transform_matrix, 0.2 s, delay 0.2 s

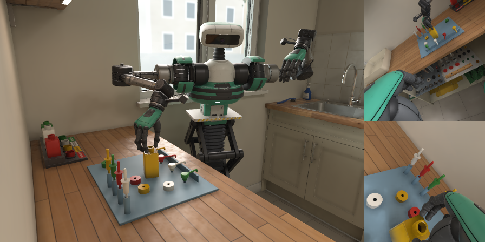R 464 -426 121, 0 0 -100, 65 -76 0, 41, tips 15 19 125, 23 75 126, 6 75 126, -9 40 66, -21 39 59. L 299 236 337, 0 0 -100, -46 89 0, 96, tips 15 12 123, 21 -106 124, 4 -106 125, -13 -107 122, -28 -104 102. Base. Camera 1295 -510 438, -94 23 -26, 24 97 0
right matrix: 0.756 0.655 -0.002 0.464 0.655 -0.756 0.003 -0.426 0.000 -0.004 -1.000 0.121; gripper: 0.041; thumb: 0.015 0.019 0.125; index: 0.023 0.075 0.126; middle: 0.006 0.075 0.126; ring: -0.009 0.040 0.066; little: -0.021 0.039 0.059
left matrix: -0.887 -0.463 -0.002 0.299 -0.463 0.887 -0.002 0.236 0.003 -0.001 -1.000 0.337; gripper: 0.096; thumb: 0.015 0.012 0.123; index: 0.021 -0.106 0.124; middle: 0.004 -0.106 0.125; ring: -0.013 -0.107 0.122; little: -0.028 -0.104 0.102
base: 0.000 0.000 0.000

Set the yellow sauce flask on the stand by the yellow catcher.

right matrix: 0.750 0.662 0.000 0.464 0.662 -0.750 0.003 -0.425 0.002 -0.003 -1.000 0.119; gripper: 0.033; thumb: 0.015 0.025 0.125; index: 0.023 0.069 0.126; middle: 0.006 0.069 0.126; ring: -0.010 0.040 0.065
left matrix: -0.887 -0.463 -0.002 0.298 -0.463 0.887 -0.002 0.236 0.003 -0.001 -1.000 0.337
